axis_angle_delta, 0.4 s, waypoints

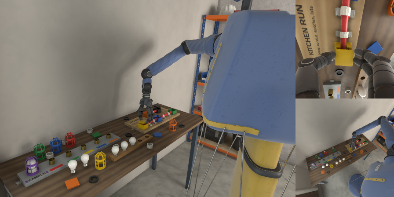R 564 -430 84, -2 15 -99, -90 44 9, 53, tips 0 -38 177, 15 37 178, -15 37 178. Base. Camera 239 964 744, 21 -92 -32, -97 -23 5

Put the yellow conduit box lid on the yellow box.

position: 0.1 -0.2 -0.8; rotation: -0.24 -0.06 0.97 1.0; gripper: 3.8; thumb: 0.0 0.8 -0.1; index: 0.0 -0.7 -0.1; middle: 0.0 -0.6 -0.1
base: 0.0 0.0 0.0
